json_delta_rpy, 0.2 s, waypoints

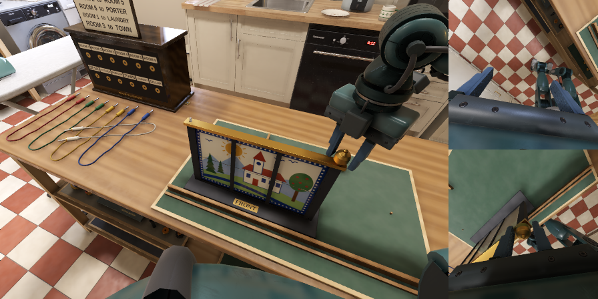R 340 -289 1041, 0 0 -100, -89 -46 0, 35. L 315 373 1135, 0 0 -100, 0 -100 0, 110. Base. Head -11 45. Camera 109 -16 1338, 69 -13 -71, -19 -98 0

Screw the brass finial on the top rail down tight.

{"right": {"position": {"x": 1.0, "y": 1.9, "z": 0.2}, "rotation": {"roll": 0.0, "pitch": 0.1, "yaw": 54.4}}, "left": {"position": {"x": -0.1, "y": 0.0, "z": 0.0}}, "base": {"forward": 0.1, "left": 0.0, "turn_left": 0.0}, "head": {"pan": 0.1, "tilt": 0.0}}
